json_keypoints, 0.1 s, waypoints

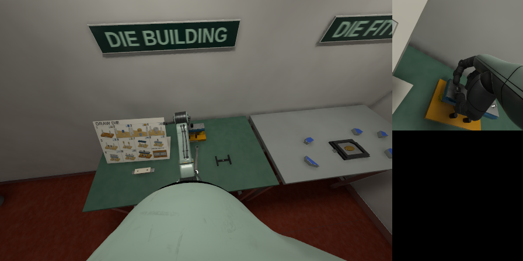R 708 27 113, 1 1 -100, 99 -13 0, 5, tips 11 38 128, 35 71 130, 8 53 86, -14 50 77. Base. Head -6 52. Camera 105 -8 846, 61 -6 -79, -10 -99 0
{"arm": {"points": [707.5, 25.8, 233.4, 695.9, 28.3, 113.3, 720.4, 25.0, 113.4], "thumb": [11.0, 38.5, 128.1], "index": [35.2, 71.4, 130.3], "middle": [8.0, 53.4, 85.7], "ring": [-13.6, 49.7, 76.8]}, "base": [0.0, 0.0, 0.000], "head": [-0.101, 0.909]}

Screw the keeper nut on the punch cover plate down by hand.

{"arm": {"points": [707.6, 25.9, 232.6, 698.4, 27.7, 112.6, 718.2, 24.9, 112.7], "thumb": [12.4, 45.0, 127.6], "index": [33.9, 65.0, 128.7], "middle": [8.0, 53.4, 84.8], "ring": [-13.5, 49.7, 76.0]}}
